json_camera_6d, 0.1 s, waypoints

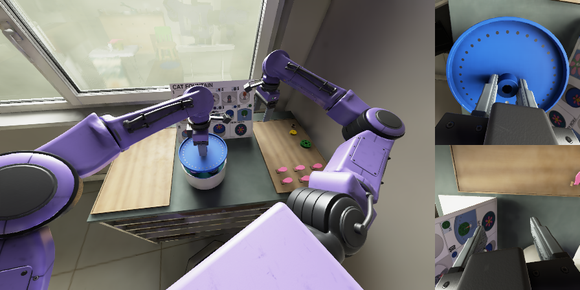R 201 -145 664, 0 64 77, 33 72 -61, 74. L -56 14 561, 0 65 76, -5 -76 65, 33. Base. Head -32 50. Camera 612, 0 -64 -77
{"right": {"position": [0.201, -0.145, 0.664], "rotation": [0.943, -0.256, 0.211, 0.332, 0.724, -0.605], "gripper": 0.074}, "left": {"position": [-0.056, 0.014, 0.561], "rotation": [-0.999, 0.035, -0.033, -0.049, -0.762, 0.646], "gripper": 0.033}, "base": [0.000, 0.000, 0.000], "head": [-0.567, 0.874]}

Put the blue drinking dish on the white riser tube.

{"right": {"position": [0.201, -0.145, 0.663], "rotation": [0.943, -0.256, 0.211, 0.331, 0.724, -0.605], "gripper": 0.074}, "left": {"position": [-0.056, 0.016, 0.563], "rotation": [-0.999, 0.038, -0.037, -0.053, -0.763, 0.645], "gripper": 0.001}, "base": [0.000, 0.000, 0.000], "head": [-0.566, 0.874]}
